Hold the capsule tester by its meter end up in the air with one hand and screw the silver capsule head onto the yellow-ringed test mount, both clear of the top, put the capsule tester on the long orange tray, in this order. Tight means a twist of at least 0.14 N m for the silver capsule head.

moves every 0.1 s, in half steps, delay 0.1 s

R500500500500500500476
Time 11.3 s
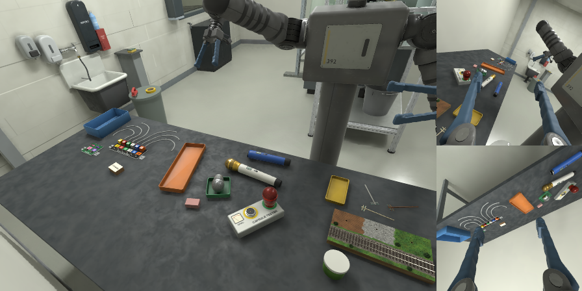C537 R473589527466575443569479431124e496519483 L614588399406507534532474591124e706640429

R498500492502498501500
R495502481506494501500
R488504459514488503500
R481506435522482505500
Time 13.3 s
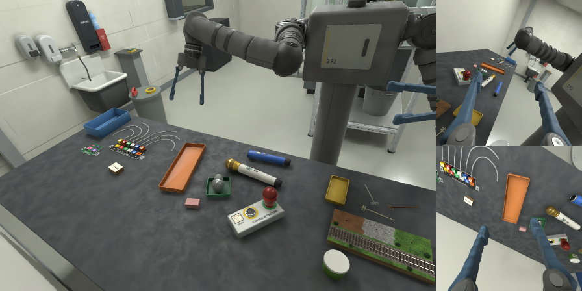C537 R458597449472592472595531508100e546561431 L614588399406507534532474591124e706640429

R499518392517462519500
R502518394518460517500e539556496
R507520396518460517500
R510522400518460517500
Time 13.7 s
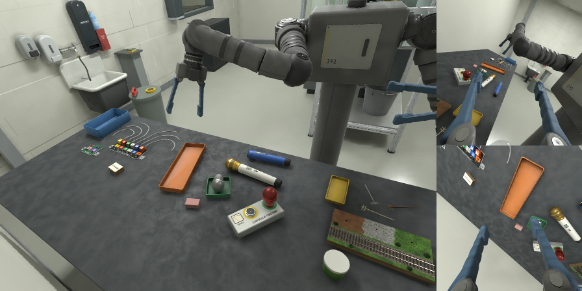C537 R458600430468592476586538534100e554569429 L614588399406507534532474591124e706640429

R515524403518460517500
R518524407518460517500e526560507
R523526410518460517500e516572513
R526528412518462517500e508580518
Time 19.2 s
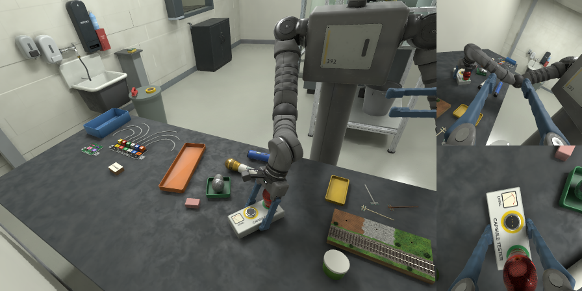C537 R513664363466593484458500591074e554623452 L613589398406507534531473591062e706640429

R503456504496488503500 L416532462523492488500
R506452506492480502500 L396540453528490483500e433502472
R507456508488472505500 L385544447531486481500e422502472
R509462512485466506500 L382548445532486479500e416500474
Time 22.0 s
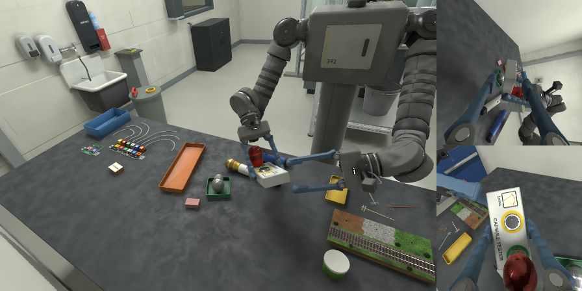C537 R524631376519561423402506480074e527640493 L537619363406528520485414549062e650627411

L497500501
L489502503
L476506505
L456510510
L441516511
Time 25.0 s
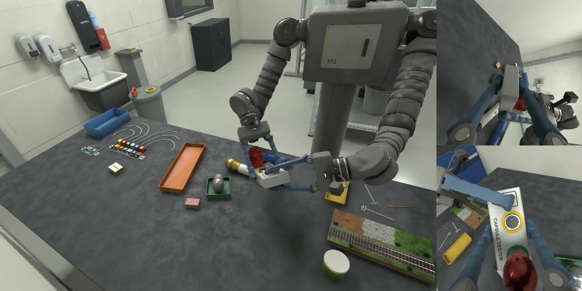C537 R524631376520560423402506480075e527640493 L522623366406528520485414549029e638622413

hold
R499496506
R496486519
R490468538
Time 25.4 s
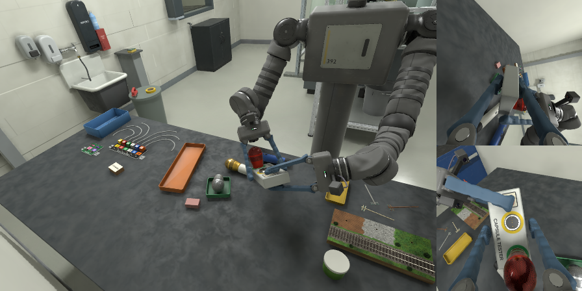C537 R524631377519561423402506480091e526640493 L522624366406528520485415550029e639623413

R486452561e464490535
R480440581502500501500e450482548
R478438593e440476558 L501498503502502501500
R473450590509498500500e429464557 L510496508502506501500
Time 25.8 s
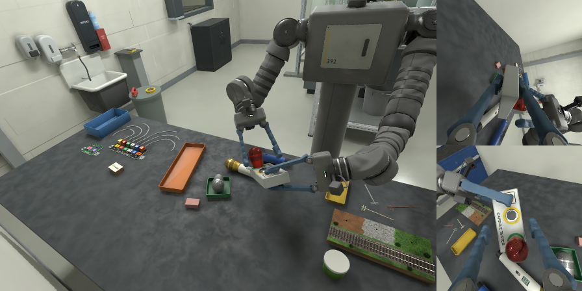C537 R521622387519561423402505481091e521638498 L522624366406528520485415550029e638623413

R466472573518496501500e425452545 L521496516502514501500
R461496549527494501500e422438521 L536496525499524502500
R454518525537494504500e424430497 L549496534499534502500
R450534511543494506500 L559494542498542503500
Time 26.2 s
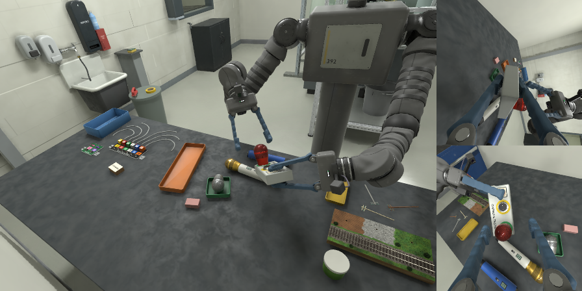C537 R515618399519568430402506479091e509631506 L526623369408528528490415552029e640622412

R445542504546496507500 L565494548499546502500
R443544503546498507500 L569494548499548502500
R440546501545502509500 L570490551501550503500
R443544500545504509500 L570494546501548503500
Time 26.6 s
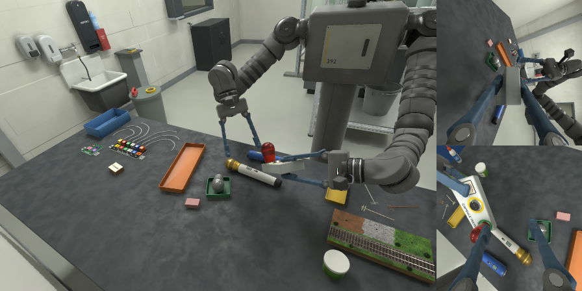C537 R506625400518585451403508479091e498618502 L537623377418528550505416555030e646619405

R444544498545506509500 L570494546500548504500
R444542498544508511500e488448439 L570492546498546503500
R444542498543512513500e498454435 L571492544498546503500
R445542497542514512500 L569492545497546501500
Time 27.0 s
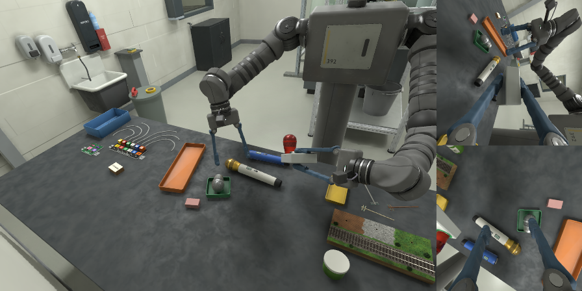C537 R496633400511596475401508485091e493607492 L548622385435528570521418553030e649613399

R445542497542518512500 L565494543499544502500
R447540496538520510500 L557496537499538502500
R450538495535522511500 L544496527500528500500
R459532495529520509500 L528496516500518500500
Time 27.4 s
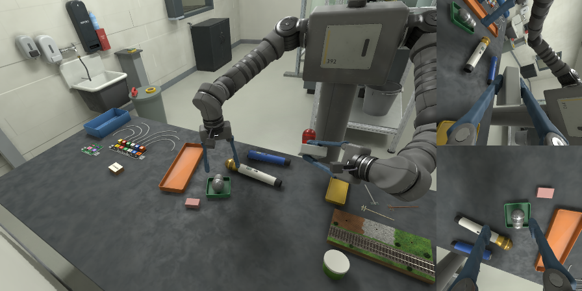C537 R487640399504600499400504496091e494600481 L559621392453529584535419547030e651607395

R470524497523516508500 L514498508
R481514496514510508500 L505498503
L502498501503502499500
hold
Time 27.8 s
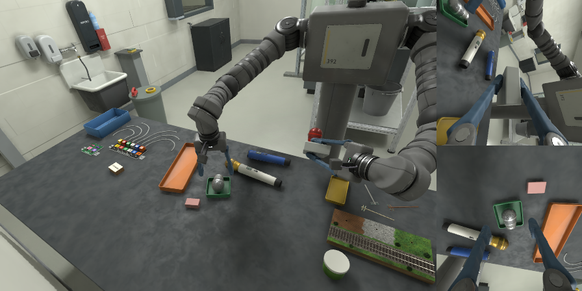C537 R482644398500599512400500506091e498596471 L562621394458529586538419546030e651605393

hold
hold
hold
R499506502500500500461
R499514502
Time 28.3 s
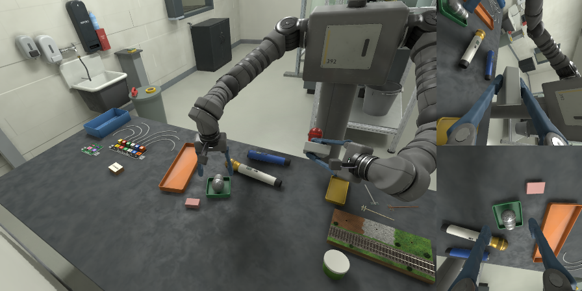C537 R482644398499599512400499506091e498595471 L562621394459529586538419545030e651605393

R501526503 L500498500503500499500
R503536504499500497500
R502544505
R500546504
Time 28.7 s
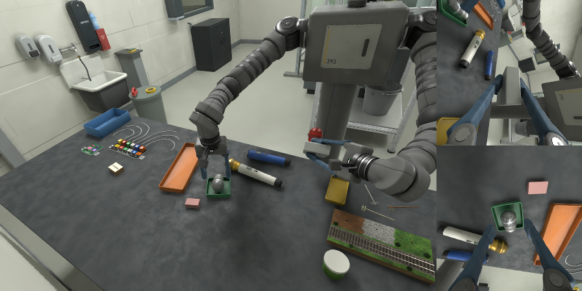C537 R482649399500599512400500506058e499597471 L562621394459529586538419545030e651605393

R500546504
R500542504
R500538504
R500534504e511522504
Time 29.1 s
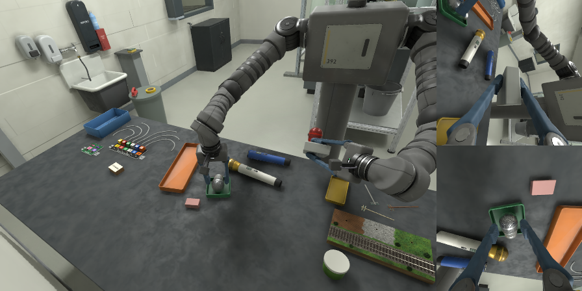C537 R482656400501599512400500506052e500601472 L562621394459529586538419545030e651604393

R499530502
R501528503
R502522501
R501516503
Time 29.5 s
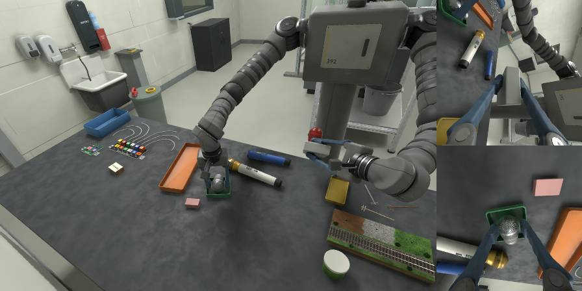C537 R482662400501599512400500506052e502605473 L562621394459529586538419545030e651604393

hold
hold
hold
hold
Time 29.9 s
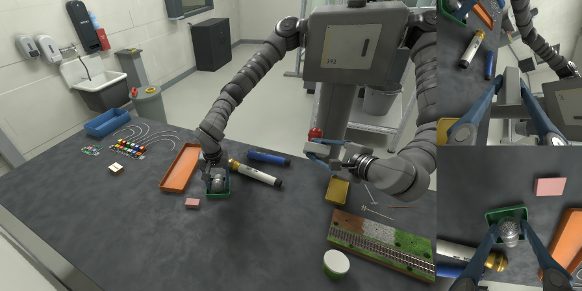C537 R482663400500599512400500506052e502606473 L562621394459529586538419545030e651604393

R501498498500498500460
R498498499500498500460
R500500500500500500460
R500500500
hold
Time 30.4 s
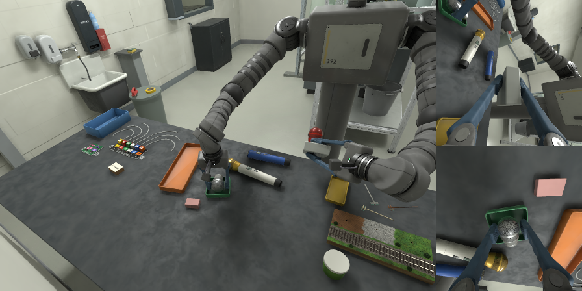C537 R482663400500599512400500505052e502606473 L562621394459529586538419545030e651604393

hold
R500500500500500500460
R500500500500500500490
R500498500500500500490
R500490500500498500490
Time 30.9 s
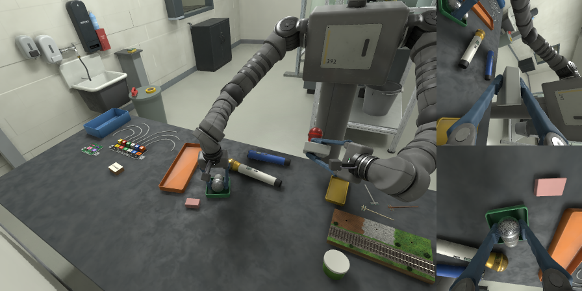C537 R482663400501599512400500506043e502606473 L562621394459529586538419545030e651604393

R502478501
R511462501497492498500
R521452503493486496500
R535450503488474493500
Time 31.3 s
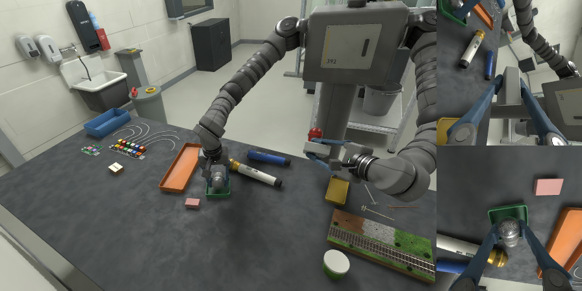C537 R483659400500599510400500503043e501605474 L562621394459529586538419545030e651604393

R547454506485466489500
R556458506484460489500
R560460508482458488500
R561460506482458488500
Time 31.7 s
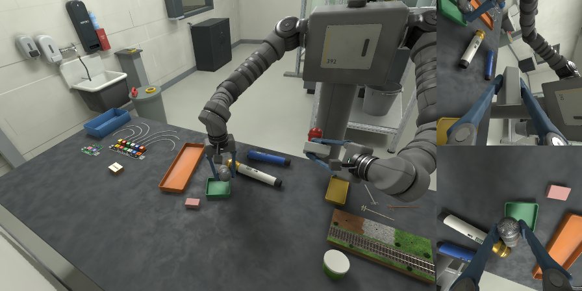C537 R491651401504600502402504483043e498605480 L562621394459529586538419545030e651604393

R561460506483458486500e495514529
R561462506483456486500
R561462506482456488500
R560462508482456488500
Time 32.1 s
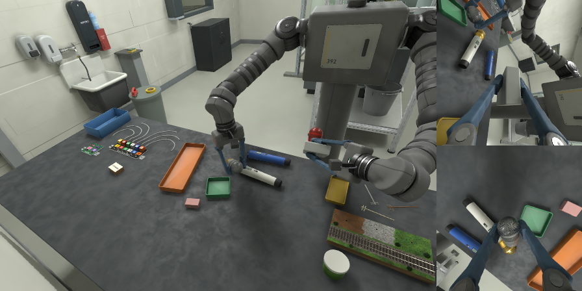C537 R501645402512599493410508458043e496608485 L562621394459529586538419545030e651604393

R562460507482458488500
R562460507480458487500
R562462507480458487500e506514510
R561460509480458487500e508516507
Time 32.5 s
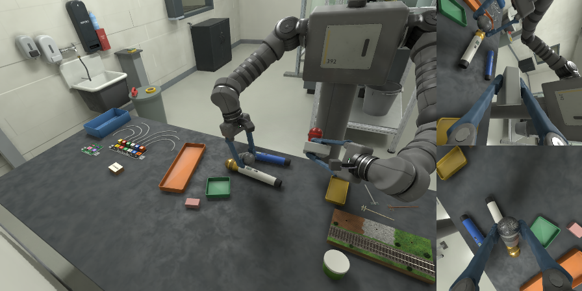C537 R512638404522596485424507435043e496609489 L562621394459529586538419545030e651604393

R561462509482456488500
R561460509482456488500
R562462507482456488500
R564464508482458488500
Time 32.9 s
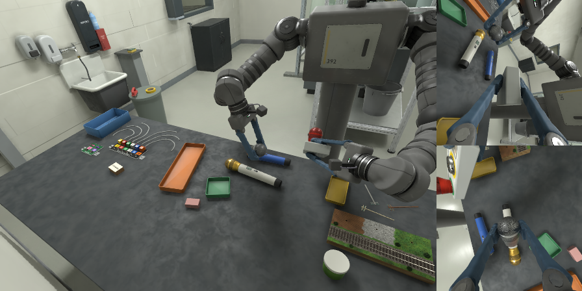C537 R522631405533593482444504417043e497612490 L562621394459529586538419545030e651604393

R564468508481458489500
R566472509481458489500e518520492
R568474510482456488500e516516493
R569476511482456488500e510510494
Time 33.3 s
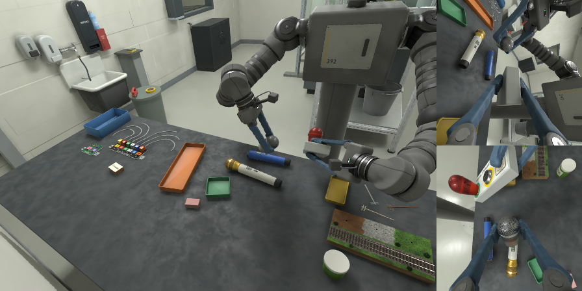C537 R533626407544588481466496406043e499614489 L562621394459529586538419545030e651604393

R569478511482458488500e508506493
R569478511480458487500e515512490
R569476511480458487500e521516482
R568476510479456488500e520514481
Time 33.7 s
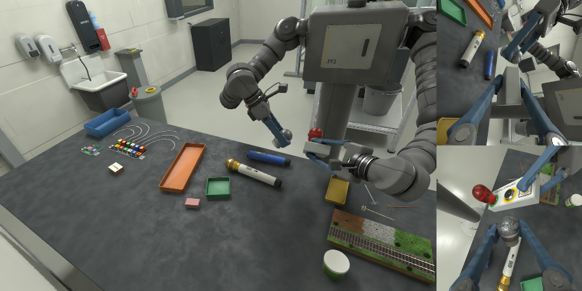C537 R546622409555582484491487401043e501616488 L562621394459529586538419545030e651604393

R567478512481458489500e512504482
R568478513481456489500e512502479
R568478513482458488500
R569476511482456488500
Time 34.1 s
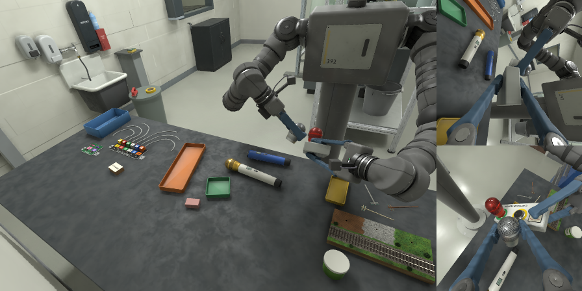C537 R557618411563577490515475404043e504617484 L562621394459529586538419545030e651604393

R569476511482458488500e515498474
R565478511481460489500e515496474
R559484510481462489500
R543494501485470489500
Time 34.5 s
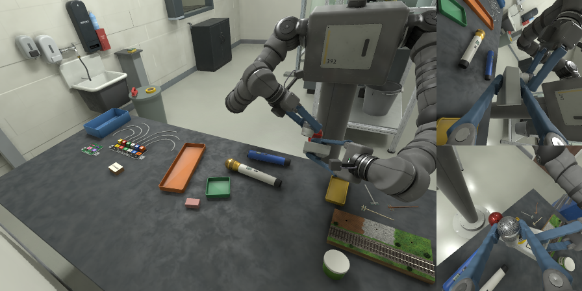C537 R569614413570572498536463414043e506617480 L562621394459529586538419545030e651604393

R527504492490478492500
R511512488
R501514489498494499500e503500495
R498510492
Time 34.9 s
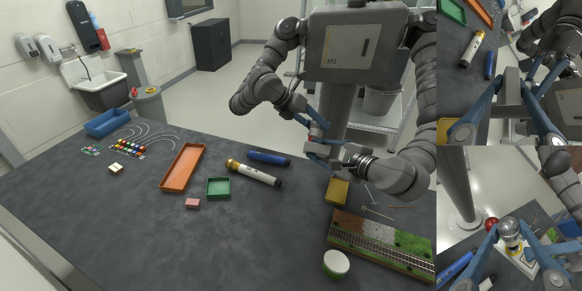C537 R574615412573569504545457422043e510619476 L562621394459529586538419545030e651604393

hold
hold
hold
R497506494500502500500
R494510490503502499500
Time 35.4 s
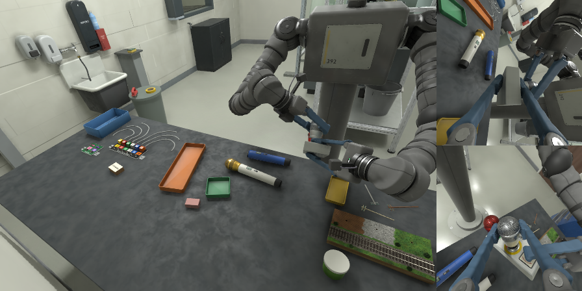C537 R573616411573569504545457422043e510618476 L562621394459529586538419545030e651604393

R493514487
R494510490
R495508493
R497506494
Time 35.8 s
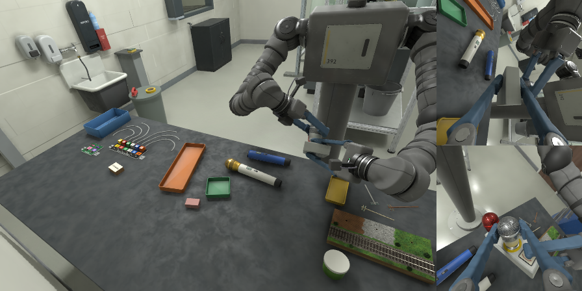C537 R572618409573568504544457421043e511619475 L562621394459529586538419545030e651604393

R497506496
R497504496
R497504496498502499500
R497504496497506496500
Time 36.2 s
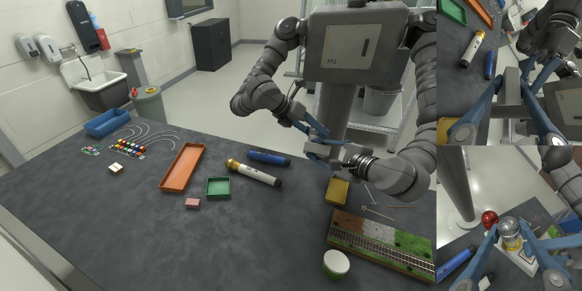C537 R572619408573568504544457421043e511619475 L562621394459529586538419545030e651604393

R498504495495512493500
R498502495495518488500
R498500495493522484500
R500500496492524482500
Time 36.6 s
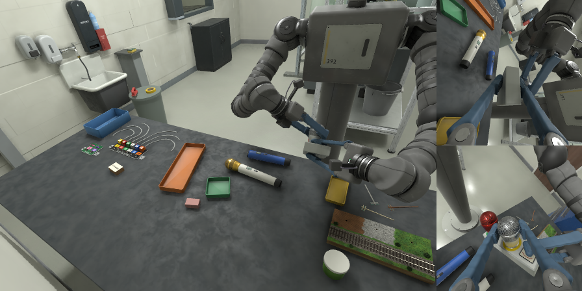C537 R572619408576565499539453420043e513623478 L562621393458529586538419546030e651604393

R499500497491522483500
R499498497494520485500
R500496500496512491500
R503494504e513514510
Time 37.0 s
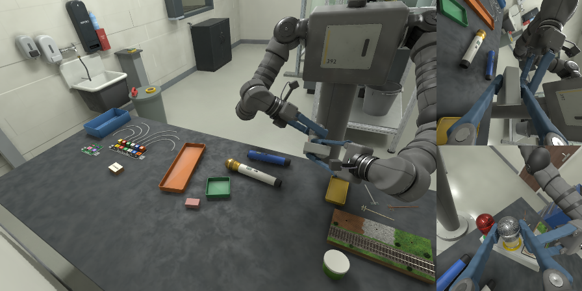C537 R572619408581557485523446419043e518631485 L562621394459529586538419546030e651604393

R503494504
hold
L500500500503498499500
hold
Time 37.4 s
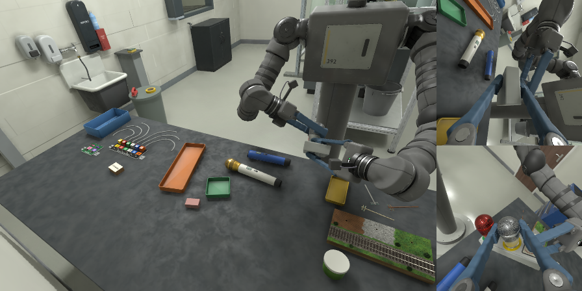C537 R572618408582555483520445419043e520632486 L562621394459529587538419545030e651604393

hold
hold
R502498501500500500513
hold
hold
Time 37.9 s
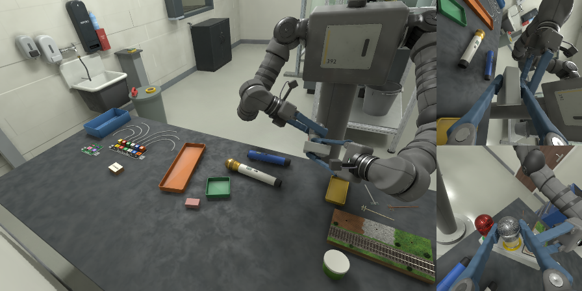C537 R572618408582555483520446419043e520632486 L562621394458528586538419545030e651605393

hold
hold
hold
R497500501499502502500 L500496500504500497500
R486500501499504506500 L491496500506496494500
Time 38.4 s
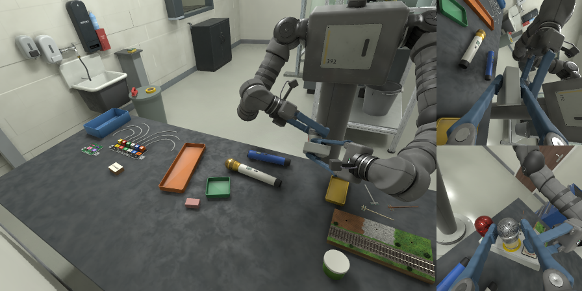C537 R573618408582555483520446419056e519632486 L562621394458529586538419545030e651605394

R469498503497508514500 L480498503507490488500
R448498503495512525500 L463500505511484481500e481516517
R433496506495516534500 L453500506512478475500
R424496505494518540500e450464516 L446500507514474471500
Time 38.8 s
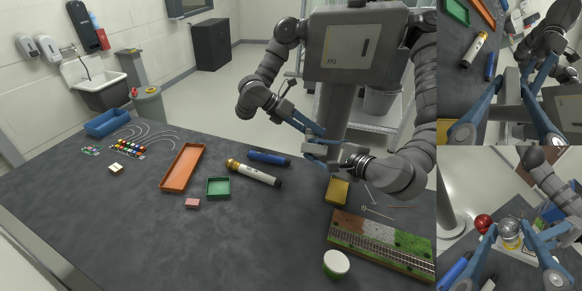C537 R568618408577560479521446419056e516631487 L559621394456529585531416545030e650606395

R419498505493520542500e452464517 L446500507515474469500
R420498504493518542500e458468518 L446502507515474469500
R418498503491518541500e460468519 L446502507515474469500
R418498503490518543500e464472519 L448502507515472469500
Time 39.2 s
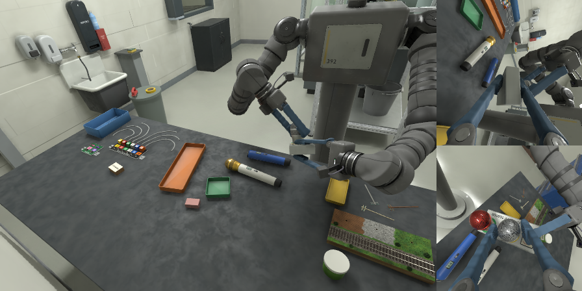C537 R555617409557576469524448418056e508625490 L549622395448531580509409541030e645609398

R423498503489518540500e471478518 L450500507514472471500
R435500502491516536500e480486516 L458500506512476475500
R450500500493512526500 L468500505511484481500
R470500500496506516500 L482498504509490489500
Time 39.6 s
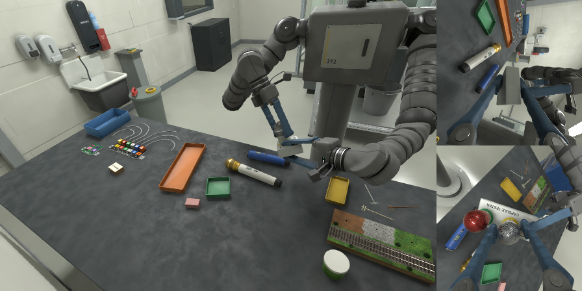C537 R541617409535584459528449419056e503621493 L540622396441535573487407534030e642612402

R487500499498502508500
hold
hold
hold
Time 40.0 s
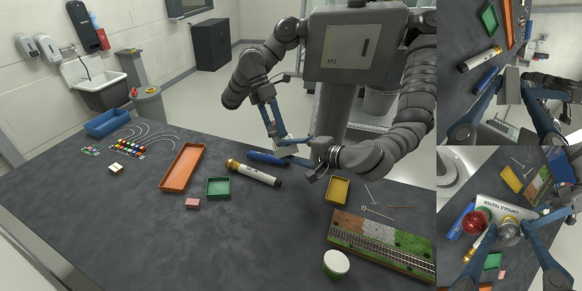C537 R538617409527586456530449419056e502620494 L538622397440537571480407531030e641612403

R500500500499502497481
R498500499500506496500
R498500499504518489500
R500500500511534481500
R500500500520562468500e482482513
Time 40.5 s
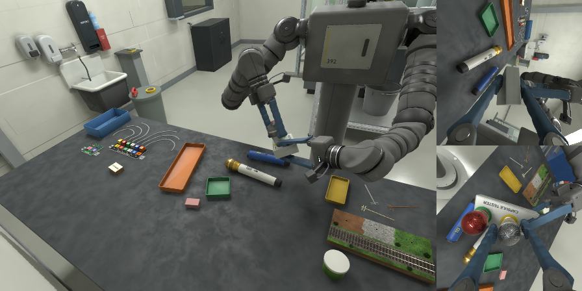C537 R537617409528585456526449418056e502620495 L538622397440537571481407531030e641612403

R499500502528586454500e475476516
R500500500533602445500e471472518
R500500500535608442500e470468520
R500500500537610443493e471466518
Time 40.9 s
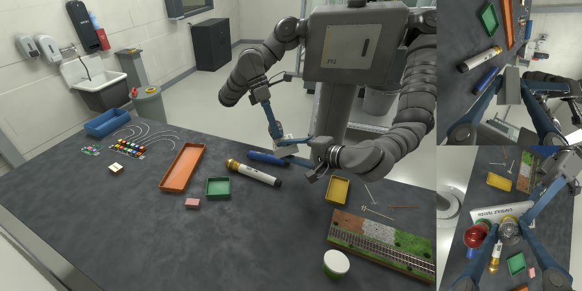C537 R537617409528585456476462411043e498617497 L538622396440537571480407531030e641612403

R500498500537610443500e472466517
R500498500537610443500e475466516
R500500500537610443500e475468516
R500500500535610442500e478468515
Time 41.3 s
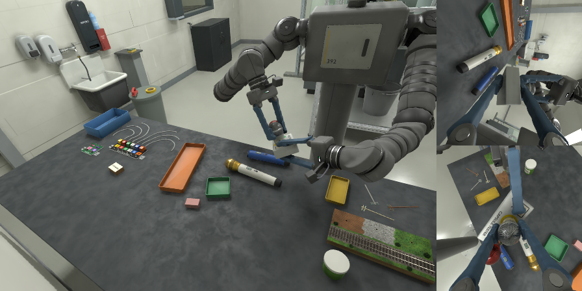C537 R537617409528585456418498443042e493611500 L538622396440536571481407531030e641612403

R500500500535610442500e481470514
R500500500535610442500e482470513
R500498500537610443500e482472511
R500500500537610443500e482472511
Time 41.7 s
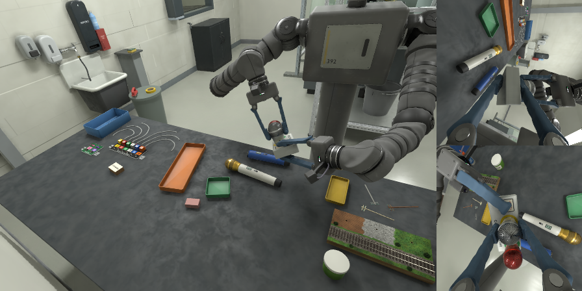C537 R537617409528585456407535508042e489606503 L538622396440537571480407531030e641612403

R500500500535610442500e485472510
R500500500535612442500e484474512
R500500500535612442500e487474511
R500498500535612442500e488476509
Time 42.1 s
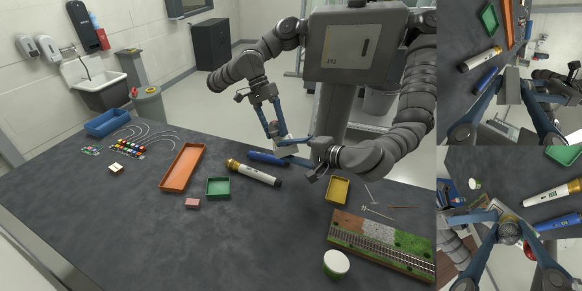C537 R537617409528585456449552568042e487601504 L538622396440537571480407531030e641612403

R500500500533604445500
R500498500524574461500
R500500500512538479500
hold
